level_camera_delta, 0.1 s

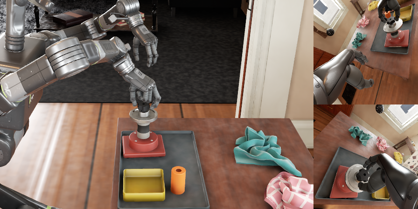R -29 755 1463, 0 100 1, 98 1 -22, 48, tips 15 15 124, 23 79 126, 6 78 125, -10 40 66, -21 39 59. L -37 706 1744, -1 100 0, -74 0 68, 56, tips 15 -11 124, 24 -82 126, 7 -82 125, -10 -40 66, -21 -39 59. Base. Camera 945, 1 46 89, 100 -2 0

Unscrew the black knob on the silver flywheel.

R500500501500564500501t500500500i500500500m500500500r500500500l500500500 L500500500500500500501t500500500i500500500m500500500r500500500l500500500
